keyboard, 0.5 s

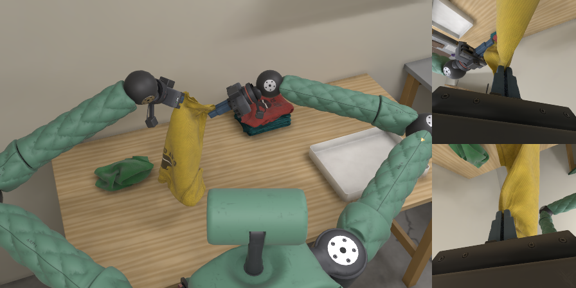R -19 998 1209, -88 45 -14, 16 0 -99, 3. L -118 880 1134, 39 67 63, -85 0 52, 3. Base. Camera 1389, 0 68 73, 100 1 0

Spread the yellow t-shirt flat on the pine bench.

R> d39 r70 w11 i1 q4 l7 x2 L> a2 f10 w1 e11 x3
